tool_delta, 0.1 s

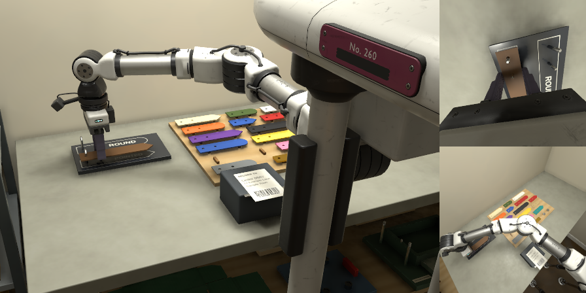R -301 576 1102, 1 100 0, -37 0 93, 39. Base. Camera 620, 0 45 89, 100 -1 0

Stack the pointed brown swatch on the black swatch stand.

R500500505500500500490 B500500500
